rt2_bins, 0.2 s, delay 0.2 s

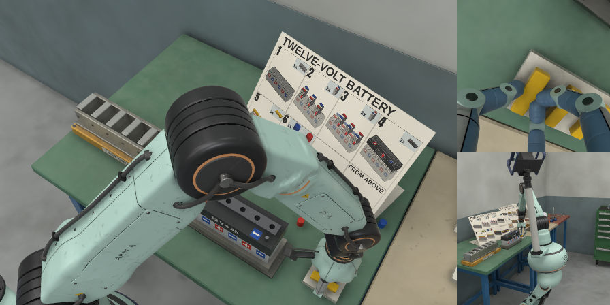R 341 -318 28, 0 0 -100, 100 2 0, 11, tips 0 -20 147, 6 8 142, -6 8 142. Base. Camera -59 -336 938, 49 34 -80, 57 -82 1

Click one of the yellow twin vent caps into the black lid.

0 129 128 161 127 131 128 255 128 129 127 129 127 128 127 127 128 128 128 128
